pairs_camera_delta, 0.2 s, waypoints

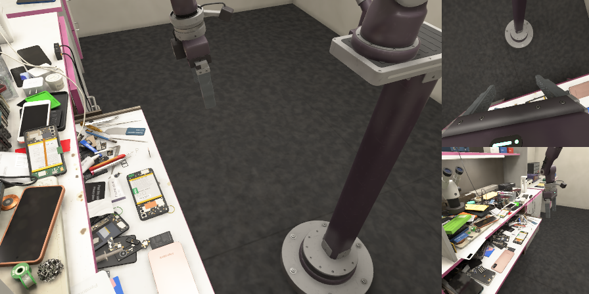R -40 -138 807, 15 69 71, 27 66 -70, 103. Camera 1310, 0 -73 -69

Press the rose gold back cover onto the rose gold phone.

position x=-5 y=+53 z=-27 rotation rx=+0.9 ry=+10.1 rz=+8.2 grip=-3
